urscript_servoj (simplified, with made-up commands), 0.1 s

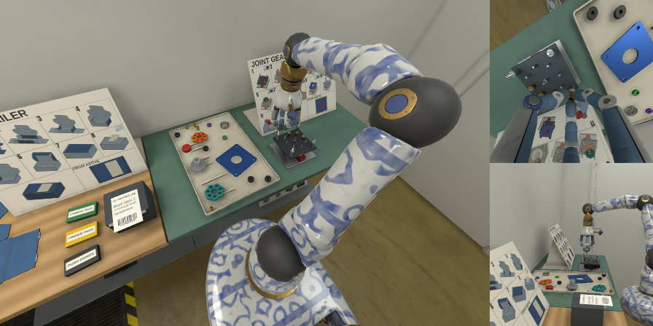R joints -90 -32 -103 98 -32 77 -39, 415 -237 142, 0 1 -100, 84 55 1, 8, tips 0 -12 146, 10 6 146, -11 6 146. Torso joints 447. Base. Camera 6 117 613, 54 -27 -80, -45 -89 0
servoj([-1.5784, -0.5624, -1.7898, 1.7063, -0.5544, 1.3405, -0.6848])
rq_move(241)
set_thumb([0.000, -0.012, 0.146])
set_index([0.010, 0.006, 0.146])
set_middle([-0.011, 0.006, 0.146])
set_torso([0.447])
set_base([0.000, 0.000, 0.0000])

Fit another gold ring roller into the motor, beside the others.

servoj([-1.6009, -0.5919, -1.8476, 1.6850, -0.5850, 1.3269, -0.6765])
rq_move(255)
set_thumb([0.000, -0.008, 0.145])
set_index([0.005, 0.003, 0.143])
set_middle([-0.006, 0.003, 0.143])
